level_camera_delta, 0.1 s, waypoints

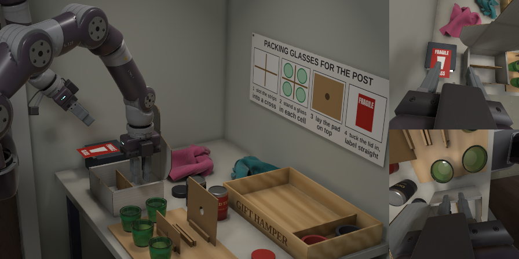R -136 721 1513, -1 100 2, -88 0 -48, 20. L -312 632 1732, 60 75 26, 41 -1 -91, 57. Base. Camera 838, 0 36 93, 100 -1 0

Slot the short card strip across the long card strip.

R545508417471500484500 L500500499500500500500 B500500500
